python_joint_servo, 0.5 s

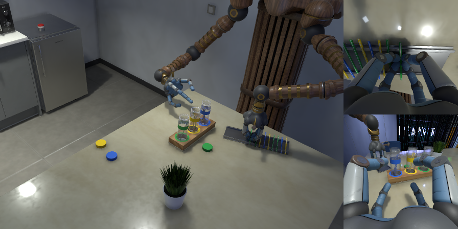R joints 84 37 -92 96 125 -62 49, 644 -175 129, 28 96 0, 68 -20 -70, 97, tips 0 -58 179, 59 0 179, 0 58 179, -59 -1 179. L joints 54 85 -113 118 74 -73 -134, 563 234 22, 0 1 -100, 93 -37 0, 9, tips 0 15 177, 14 -1 177, 1 -14 177, -14 1 177. Torso joints 516. Base. Camera 1910 758 1123, -63 -51 -58, -66 75 6
right.servo_j([1.466, 0.642, -1.603, 1.682, 2.181, -1.086, 0.851])
right.gripper.move(0.097)
right.move_thumb(0.000, -0.058, 0.179)
right.move_index(0.059, 0.000, 0.179)
right.move_middle(0.000, 0.058, 0.179)
right.move_ring(-0.059, -0.001, 0.179)
left.servo_j([0.942, 1.487, -1.967, 2.060, 1.297, -1.270, -2.340])
left.gripper.move(0.009)
left.move_thumb(0.000, 0.015, 0.177)
left.move_index(0.014, -0.001, 0.177)
left.move_middle(0.001, -0.014, 0.177)
left.move_ring(-0.014, 0.001, 0.177)
torso.move(0.516)
base.move(0.000, 0.000, 0.000)

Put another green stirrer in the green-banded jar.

right.servo_j([1.467, 0.641, -1.604, 1.684, 2.181, -1.086, 0.851])
right.gripper.move(0.098)
right.move_thumb(0.000, -0.059, 0.178)
right.move_index(0.059, 0.000, 0.178)
right.move_middle(0.000, 0.059, 0.179)
right.move_ring(-0.059, 0.000, 0.179)
left.servo_j([0.949, 1.510, -1.940, 2.091, 1.302, -1.282, -2.326])
left.gripper.move(0.000)
left.move_thumb(0.000, 0.008, 0.174)
left.move_index(0.004, 0.001, 0.172)
left.move_middle(0.000, -0.004, 0.171)
left.move_ring(-0.004, 0.000, 0.172)
